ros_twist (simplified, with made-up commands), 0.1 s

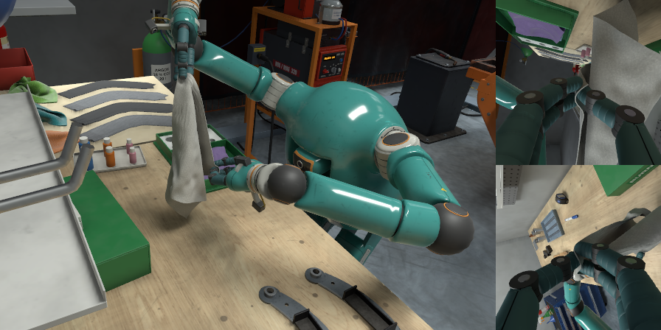R 562 -20 374, 41 64 -65, -36 -54 -76, 0, tips 0 -4 144, 12 4 146, -12 6 146. L 509 41 161, 0 -93 -36, 99 6 -16, 0, tips 0 6 146, 12 -3 147, -12 -7 147. Base. Camera 978 697 654, -56 -66 -51, -79 61 7

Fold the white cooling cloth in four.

right_twist: {linear: {x: 0.022, y: 0.009, z: -0.018}, angular: {x: -0.01, y: 0.09, z: -0.16}}
right_gripper: {position: 0.000}
right_thumb: {thumb_x: 0.000, thumb_y: 0.000, thumb_z: 0.000}
right_index: {index_x: 0.000, index_y: 0.000, index_z: 0.000}
right_middle: {middle_x: 0.000, middle_y: 0.000, middle_z: 0.000}
left_twist: {linear: {x: 0.020, y: 0.084, z: 0.035}, angular: {x: 0.32, y: -0.23, z: 0.22}}
left_gripper: {position: 0.000}
left_thumb: {thumb_x: 0.000, thumb_y: 0.000, thumb_z: 0.000}
left_index: {index_x: 0.000, index_y: 0.000, index_z: 0.000}
left_middle: {middle_x: 0.000, middle_y: 0.000, middle_z: 0.000}
cmd_vel: {linear: {x: 0.000, y: 0.000}, angular: {z: 0.00}}
